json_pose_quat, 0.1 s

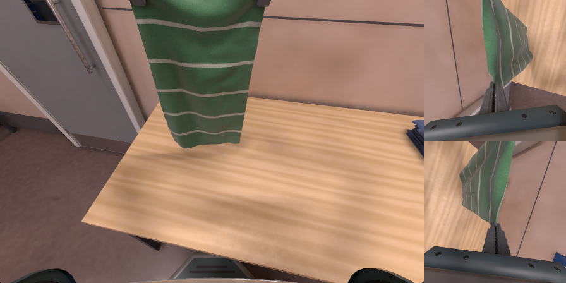R 587 -116 1353, 57 0 -82, 82 0 57, 3. L 588 146 1356, 58 0 -82, -82 1 -58, 4. Base. Head 0 50. Camera 129 -8 1435, 64 0 -77, 0 -100 -1
{"right": {"position": [0.587, -0.116, 1.353], "rotation": [0.212, 0.674, 0.674, 0.215], "gripper": 0.003}, "left": {"position": [0.588, 0.146, 1.356], "rotation": [0.216, -0.672, 0.675, -0.214], "gripper": 0.004}, "base": [0.000, 0.000, 0.000], "head": [-0.002, 0.874]}

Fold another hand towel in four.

{"right": {"position": [0.589, -0.110, 1.353], "rotation": [0.213, 0.675, 0.674, 0.212], "gripper": 0.001}, "left": {"position": [0.591, 0.152, 1.355], "rotation": [0.213, -0.672, 0.676, -0.216], "gripper": 0.000}, "base": [-0.001, -0.006, -0.009]}
